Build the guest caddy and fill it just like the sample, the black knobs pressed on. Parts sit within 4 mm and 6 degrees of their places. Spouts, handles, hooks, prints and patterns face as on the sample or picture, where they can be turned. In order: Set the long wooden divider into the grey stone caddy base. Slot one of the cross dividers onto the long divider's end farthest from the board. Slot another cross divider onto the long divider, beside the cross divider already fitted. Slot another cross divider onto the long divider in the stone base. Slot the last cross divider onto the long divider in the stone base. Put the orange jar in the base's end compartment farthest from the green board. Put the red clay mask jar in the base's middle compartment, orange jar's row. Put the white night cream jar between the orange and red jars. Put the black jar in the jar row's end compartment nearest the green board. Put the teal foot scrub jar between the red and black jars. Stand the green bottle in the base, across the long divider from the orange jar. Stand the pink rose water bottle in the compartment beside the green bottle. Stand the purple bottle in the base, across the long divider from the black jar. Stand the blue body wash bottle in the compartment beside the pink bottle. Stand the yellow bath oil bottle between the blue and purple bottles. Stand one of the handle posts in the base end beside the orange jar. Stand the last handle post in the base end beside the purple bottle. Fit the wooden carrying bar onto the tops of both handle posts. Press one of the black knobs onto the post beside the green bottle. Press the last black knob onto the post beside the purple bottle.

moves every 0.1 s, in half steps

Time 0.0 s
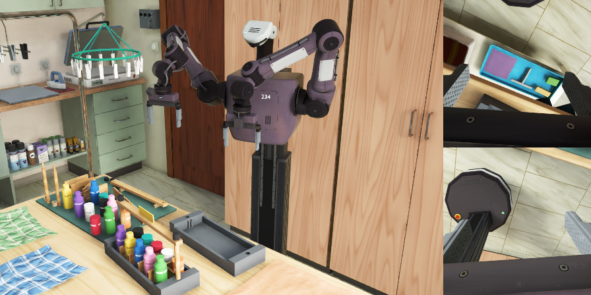C521 R439640690500600500407500537110e445564766 L513652656500600500593500463110e587550656

R502498501 L502498501
R507492503
R513484505498500500500
R523472511494498499500 L504500501
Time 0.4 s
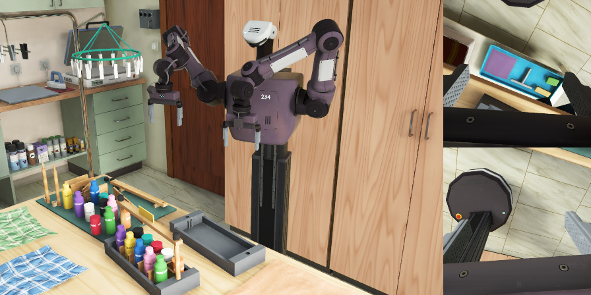C521 R440638690500600499407501537110e446564767 L513652656500600500593500463110e586550656

R532458515492498500500
R542448521492498500500
R550442530492498500500
R552446531489500498500
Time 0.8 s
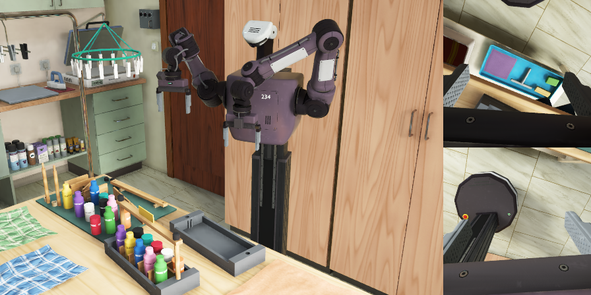C521 R449626695501600492407503535110e451567776 L513652656500600500593500463110e587550656

R548456530491500498500
R536468524494500499500
R527478518496500499500
R517488510498500499500
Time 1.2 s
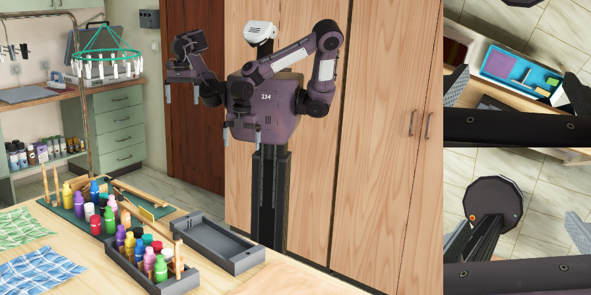C521 R456620700501599486407506535110e456571783 L513652656500600500593500463110e586550656

hold
R504498501
hold
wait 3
R505496503
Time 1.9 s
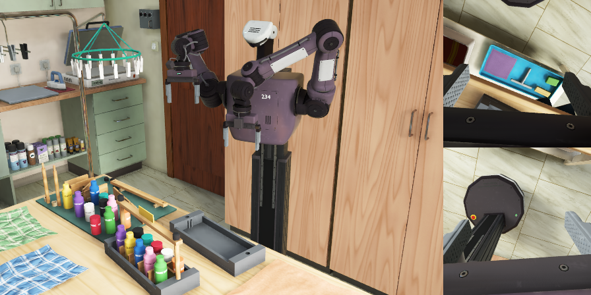C521 R457620700502599486407506535110e457572784 L513652656500600500593500463110e586550656

hold
R505498503
hold
hold
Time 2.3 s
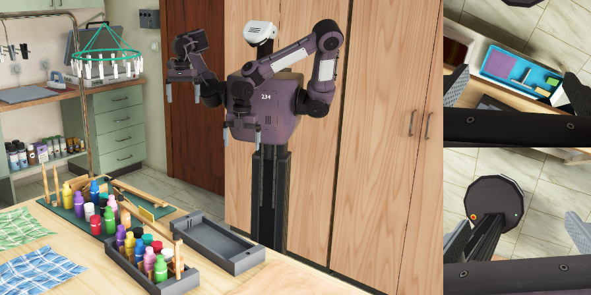C521 R457620700501599486407506535110e457572784 L513652656500600500593500463110e586550656

L502498501
R504492501 L502494501
R504482501e504484501 L502484501e498484500
R502472501e500470502 L502472501e498470499
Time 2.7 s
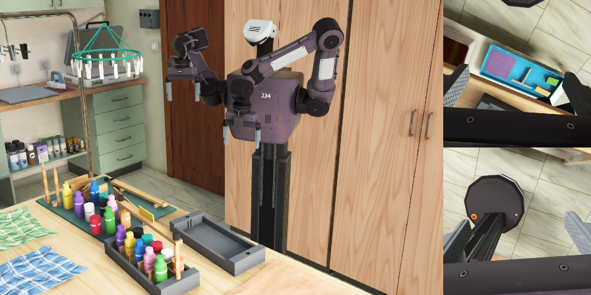C521 R457617700502599486407506535110e458570784 L513649656500600500593500463110e587548656

R502462501e498462500 L502462501e498462499
R502454501e502458500 L504454501e502460501
R502448501e508452498 L502448501e505458503
R504454501e504456499 L502454501e500460502
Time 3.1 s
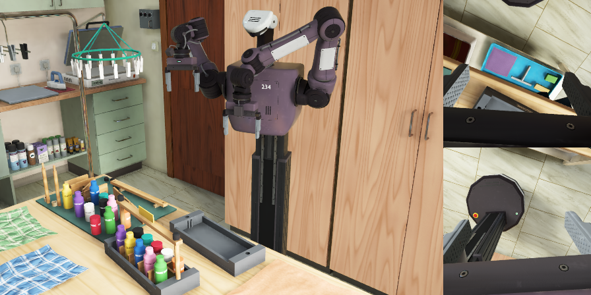C521 R457607700502599486407506535110e459561784 L513639656500600500593500463110e587539656

R504460501e498460499 L504460501e498460500
R502460501e496460499 L502460501e498460499
R502458501e498460500 L502458501e498460499
R502458501e500460500 L502458501e500460500
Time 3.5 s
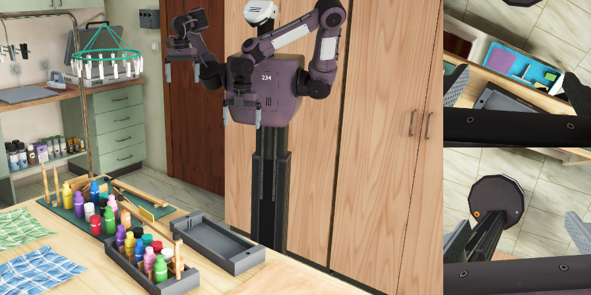C521 R457598700502599486407506535110e459552784 L513630656500600500593500463110e587530656

R504460501e500462500 L504462501e500460500
R505458503e500460500 L504460501e500460500
R503460503e496462501 L502460501e498460499
R502460501e496460499 L502460501e498460499
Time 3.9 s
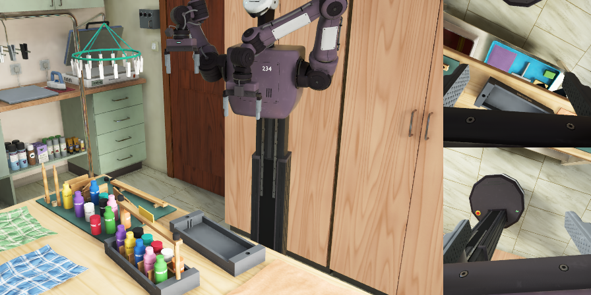C521 R457589700501599486407506535110e459543784 L513621656500600500593500463110e587522656

R502460501e498460499 L502460501e498460499
R504458501e500458500 L502458501e500460500
R504460501e500460500 L502460501e498460499
R504458501e500460500 L504460501e500460500
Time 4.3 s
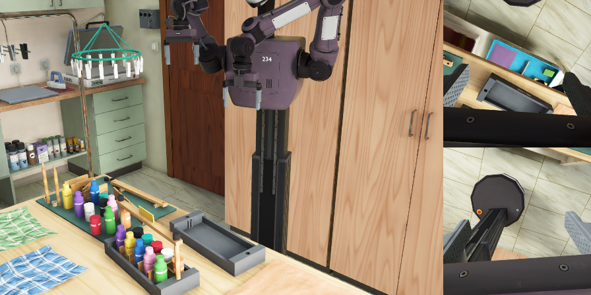C521 R457580700502599486407506535110e459534784 L513612656500600500593500463110e587513656

R502458501e498460499 L504460501e500460500
R502460501e498462499 L504460501e498460499
R504464501e494464501 L502464501e495460497
R504472501e488470501 L502472501e493464496
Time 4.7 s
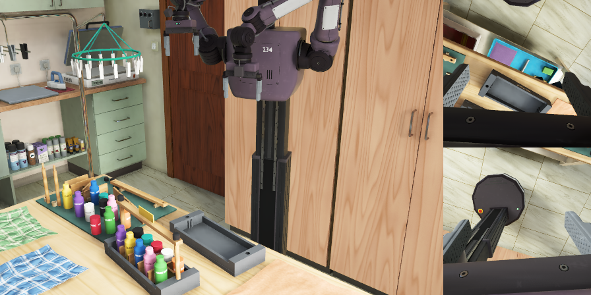C521 R457572700501599486407506535110e459525784 L513604656500600500593500463110e587504656

R502482501e490480500 L502484501e495476495
hold
hold
hold
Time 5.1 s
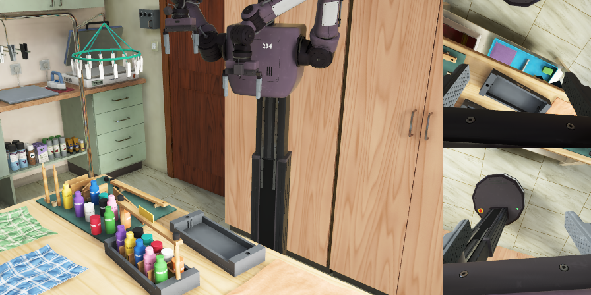C521 R457571700502599486407506535110e457523784 L513603656500600500593500463110e586501655

hold
R505498503
hold
L500498502500498502500
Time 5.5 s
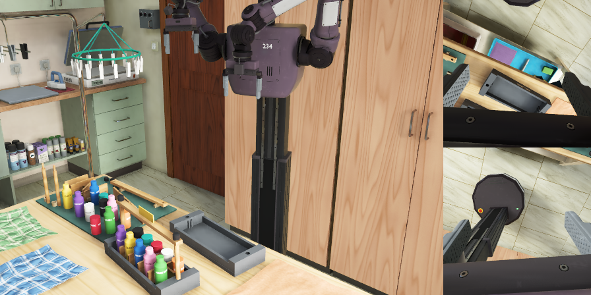C521 R457571700501599486407506535110e457523784 L513603656500600500593500463110e586501655

L499498502501494504500
L495498503503488505500
L491500504506482507500
L486500503508474508500e504518466
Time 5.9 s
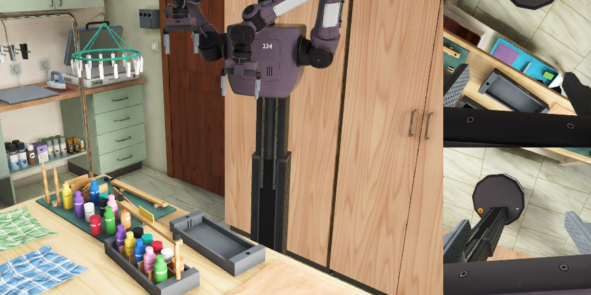C521 R457571700502599486407506535110e457523784 L511603656496600503596505474110e587502653

L482500502509468510500e507526459
L480500501510462510500e509530457
L477498499515456511500e512534452
L475498498517450512500e515538449
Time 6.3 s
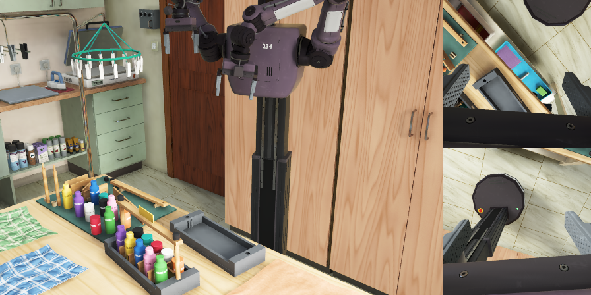C521 R457571700502599486407506535110e458523784 L505603656486598510599514506110e589509643

L475500491519444512500e516546447
L475500487521438512500e520554444
L475500481525432511500e522560446
L478504474531426509500e527566449
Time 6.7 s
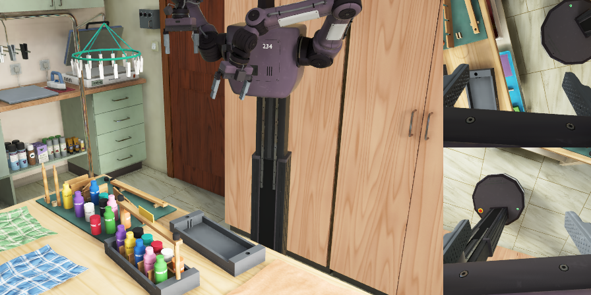C521 R457571700502599486407506535110e458523784 L499604652471594517582516555110e593520632

L482508465534420506500e530572450
L488512456536416504500e533576455
L495516450537412502500e536580461
L503524444541408499500e538584469
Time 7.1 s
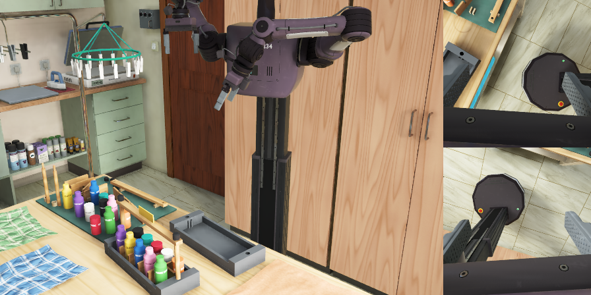C521 R457571700502599486407506535110e457523784 L496607642457588519530494595110e600537622

L512534436544406496500e542586476
L523544431546404494500e543588484
L535554430545402492500e546584494
L547564430544400488500e547584499
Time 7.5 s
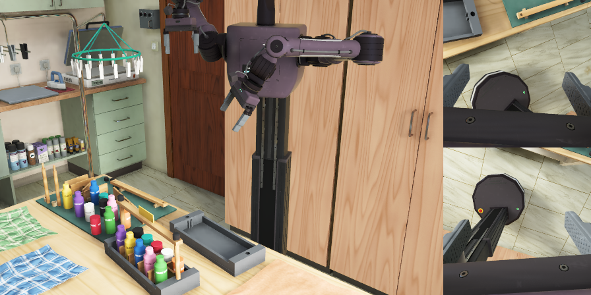C521 R457571700502599486407506535110e458523785 L502618626449585514458462583110e610556618

L558572431544402486500e545576508
L570580437543402484500e546570514
L583584444541402482500e548566520
L591586450537406481500e547560526
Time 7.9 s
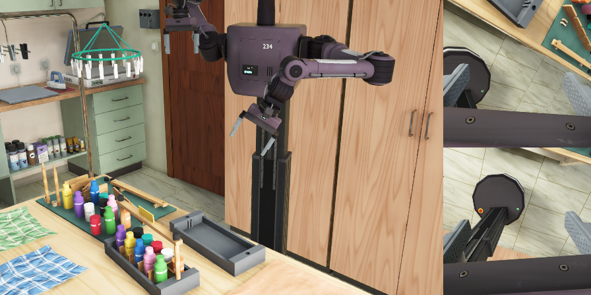C521 R457571700502599487407506535110e458523785 L518636612454589505413454517110e621572621

L601588458534410480500e544552529
L608584469532412478500e545542533
L610582479528416477500e543534533
L610576487523422476500e536526531
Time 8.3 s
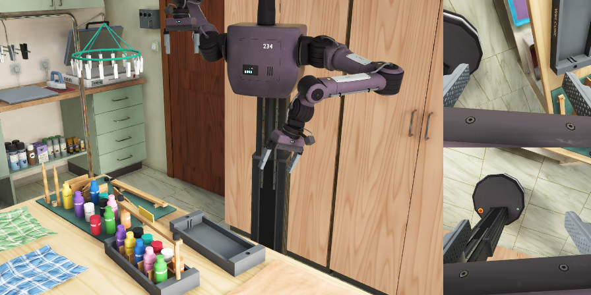C521 R457571700501599487407506535110e458523785 L542655605468595500418472449110e632582629

L611568493519428475500e534524531
L609562499515432476500e532520532
L601552503512438479500e530514530
L594544507508446480500e524506525
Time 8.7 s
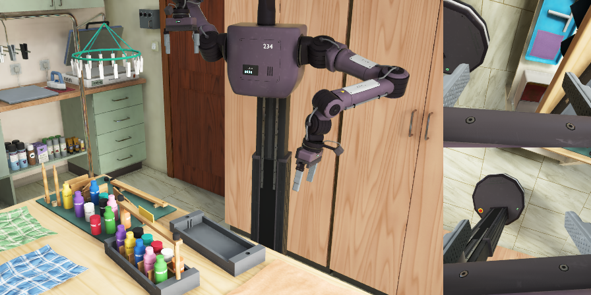C521 R457571700501599487407506535110e458523784 L565668604485599499451491413110e639586636

L584536509506454480500e520508522
L573528512504462483500
L560522511503468487500
L549516509504476489500
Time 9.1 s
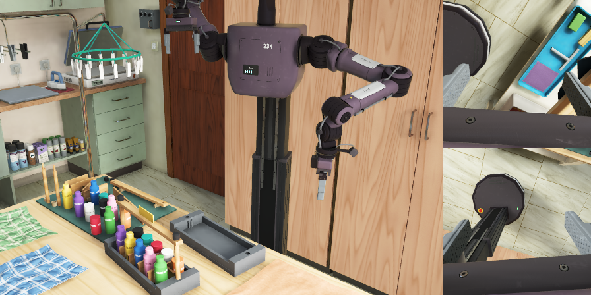C521 R457571700501599487407506535110e458523784 L580675606496600500476499403110e644586641

L535510508502484491500
L520504506501490494500
L507500504
hold
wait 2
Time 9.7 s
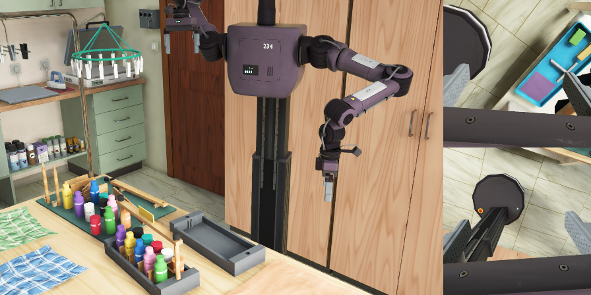C521 R457571700501599487407506535110e457523784 L584676607500600500482500402110e645585641

hold
hold
L499498504
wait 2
L500498502
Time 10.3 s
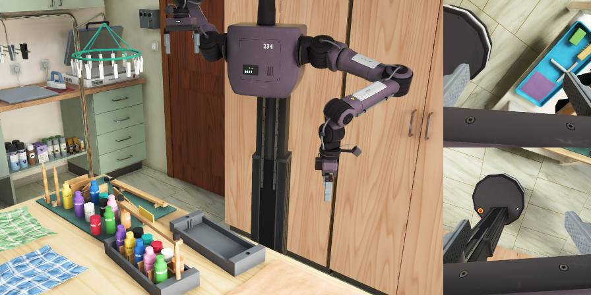C521 R457571700501599487407506535110e457523784 L584676607500600500482500402110e645585641

B501497496
B504491487
B508484475
B511477464
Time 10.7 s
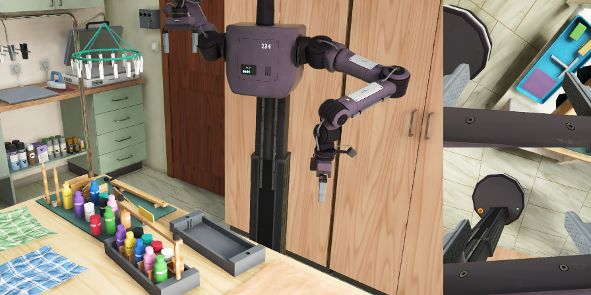C521 R454570703500599487408506539110e456523787 L577676606500600500478500402110e637585637

B514470455
B516463446
B518458438
B519454432
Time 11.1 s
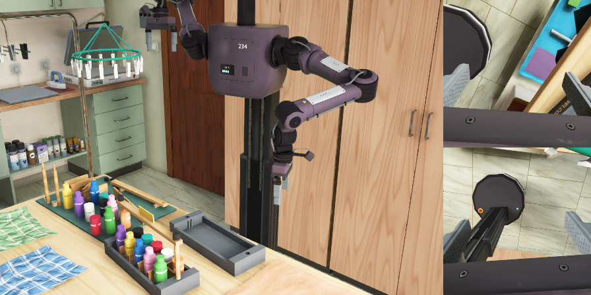C521 R433571718499599487416506553110e450523801 L538676601500600500463500407110e605586623

B520451428
B520449425
B521448422
B521448422
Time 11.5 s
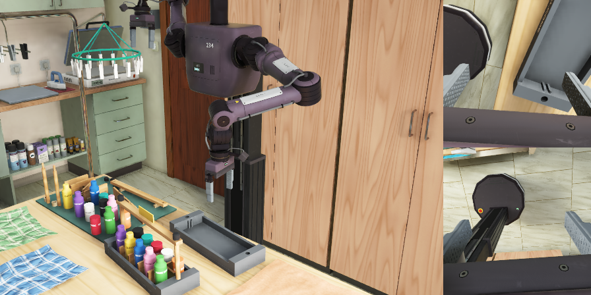C521 R410571744496599487430506571110e446523821 L486676607500600500443500418110e556585613

B520449424
B520452428
B519455433
B517459439
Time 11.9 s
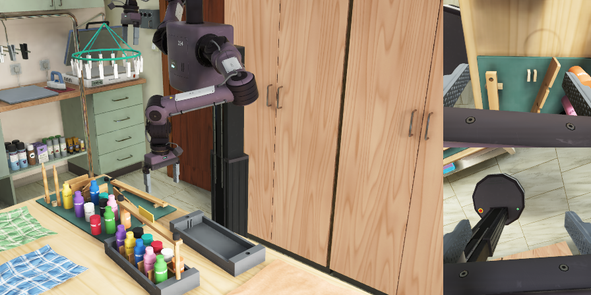C521 R393571775493599488448506585110e446523841 L437675624500600500426500433110e507585614

B515464446
B513471455
B510478465
B507484476
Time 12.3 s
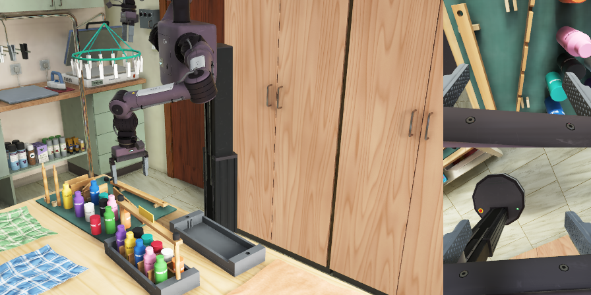C521 R387571796492599489460507592110e449523854 L409675640501600500417500444110e477585620

B504491487
hold
hold
hold
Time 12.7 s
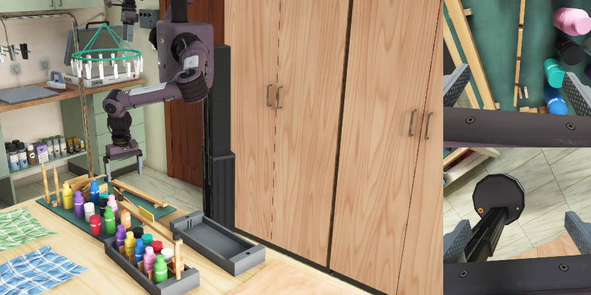C521 R387571799491599490462506592110e449523856 L405675643500600500416500446110e472585621

hold
hold
hold
hold
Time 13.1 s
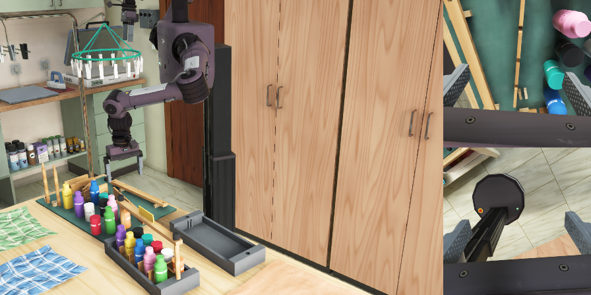C521 R387571799491599490462506592110e449523856 L405676643500600500416500446110e472585621

hold
hold
hold
L502498501500500500460
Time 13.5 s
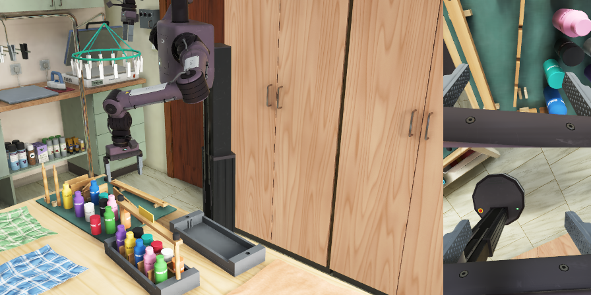C521 R387571799491599490462506592110e449523856 L405676643500600500416500446110e472585621

L500498502500500500460
L500498502500500500460
hold
hold
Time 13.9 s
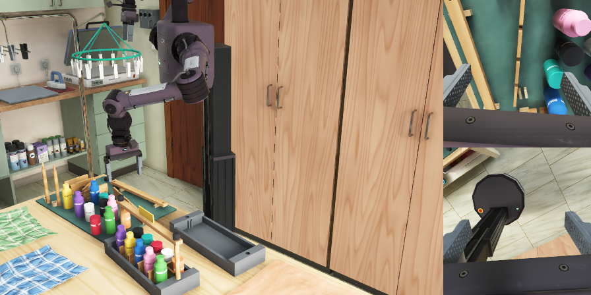C521 R387571799491599490462506592110e449523856 L405675643500600500416501446099e472585621

L502500501500500500460
L502500501500500500460
L500498502500500500460
L500498502500500500467
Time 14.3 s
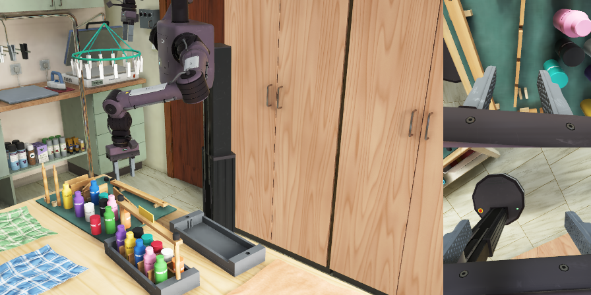C521 R387571799491599490462506592110e449523856 L405676643501600500416501446041e472585621

hold
hold
hold
L502502501
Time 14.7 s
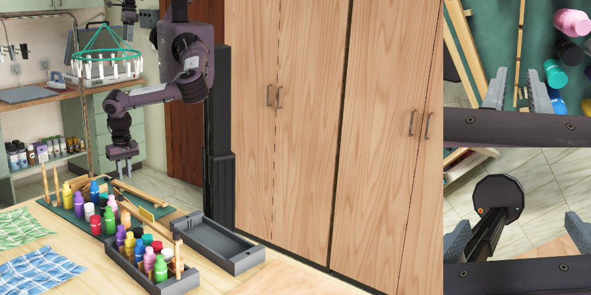C521 R387571799491599490462506592110e449523856 L405676643501600500416501446022e471586621

L504506499
L505520495
L506540490498498500500
L506554490499496502500
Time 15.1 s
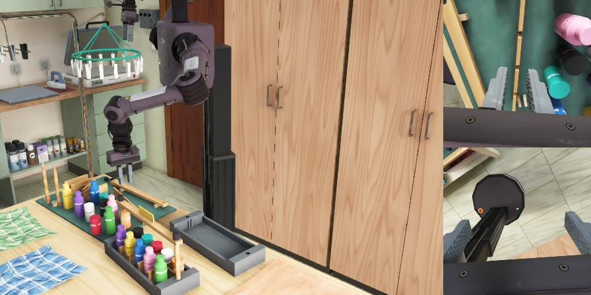C521 R387571799491599490462506592110e449523856 L406682641500600500416500445022e471587622

L506558490
L506552492500498500500
L503538497
L502522500
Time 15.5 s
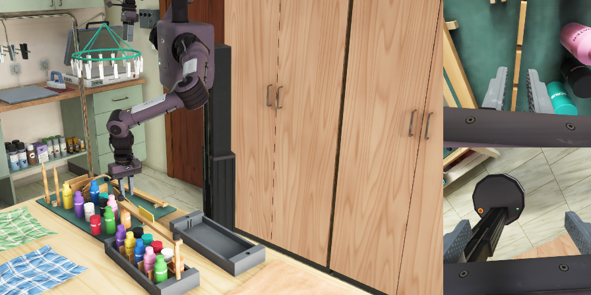C521 R387571799491599490462506592110e449523856 L407693639500600500417500444022e471591623

L502508501
hold
hold
hold
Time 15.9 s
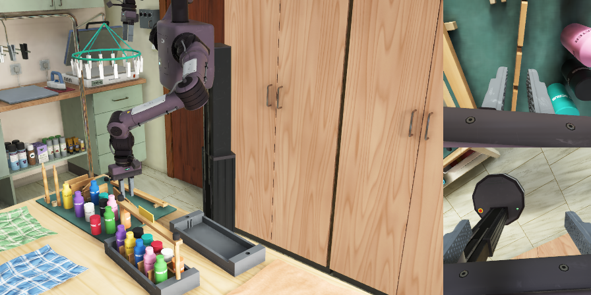C521 R387571799491599490462506592110e449523856 L407693640500600500417500444022e471591623

L500510502
L500522502
L500532502
L500536502
